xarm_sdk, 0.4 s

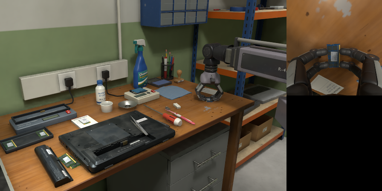R 353 -408 -3, 0 0 -100, 100 2 0, 24, tips 18 -21 131, 18 19 130, -18 20 130, -18 -20 131. Camera 554 769 463, 10 -93 -36, -99 -10 -1
arm.set_servo_cartesian([352.8, -408.4, -2.5, -179.9, 0.0, 91.2])
arm.set_gripper_position(162)
arm.move_thumb(18.4, -21.0, 130.5)
arm.move_index(18.4, 19.0, 130.5)
arm.move_middle(-18.4, 19.7, 130.4)
arm.move_ring(-18.4, -20.2, 130.5)

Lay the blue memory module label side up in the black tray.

arm.set_servo_cartesian([352.9, -408.5, 2.4, -179.8, -0.2, 91.3])
arm.set_gripper_position(142)
arm.move_thumb(18.4, -21.4, 130.2)
arm.move_index(18.4, 16.0, 129.6)
arm.move_middle(-18.4, 16.5, 129.6)
arm.move_ring(-18.4, -17.0, 129.7)
